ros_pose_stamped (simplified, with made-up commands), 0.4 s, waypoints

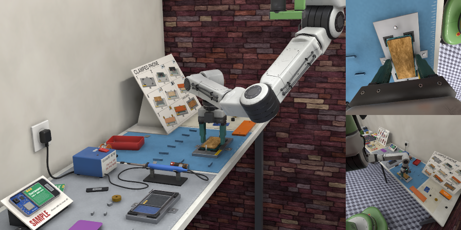R 704 20 855, 0 0 -100, -100 4 0, 65. Base. Camera 195 1702 1448, 35 -90 -27, -93 -36 -4
pose: {position: {x: 0.7043, y: 0.0196, z: 0.8550}, orientation: {x: 0.694, y: -0.720, z: -0.002, w: 0.001}}
gripper: {position: 0.0651}
base: {forward: 0.0000, left: 0.0000, turn_left: 0.000}

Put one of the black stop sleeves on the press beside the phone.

pose: {position: {x: 0.7047, y: 0.0086, z: 0.8935}, orientation: {x: 0.687, y: -0.726, z: -0.002, w: 0.001}}
gripper: {position: 0.0343}
